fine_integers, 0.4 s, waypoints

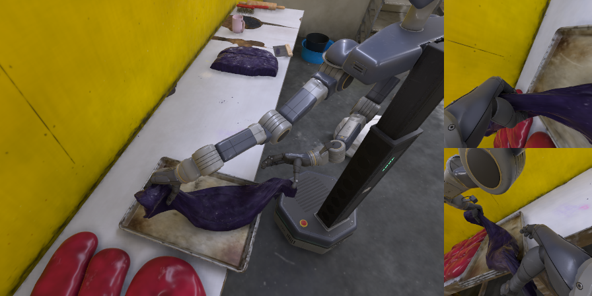R -57 503 109, -34 87 -35, 92 38 5, 96, tips 16 -20 118, 21 114 120, 4 114 121, -13 115 117, -28 112 97. L 5 913 180, -20 44 -88, -85 -52 -6, 11, tips 17 -24 125, 22 -50 125, 2 -51 127, -13 -57 121, -28 -73 109. Camera -431 915 872, 59 -29 -76, -45 -90 -1
-5656,50281,10857,-10895,-16998,-8249,9600,1553,-2017,11849,2105,11405,11959,385,11436,12076,-1257,11502,11717,-2827,11181,9690,478,91343,18036,-24430,13387,5795,1127,1658,-2393,12543,2162,-4978,12509,156,-5062,12747,-1266,-5740,12073,-2787,-7273,10932

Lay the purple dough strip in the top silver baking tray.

-5427,50177,10790,-10879,-16991,-8257,9600,1549,-2076,11830,2105,11400,11963,363,11446,12042,-1263,11471,11740,-2812,11212,9732,660,91689,18566,-24268,13105,5829,0,1916,-6706,10801,1890,-3171,11607,529,-3723,11929,-1218,-5520,12003,-2768,-6992,10935
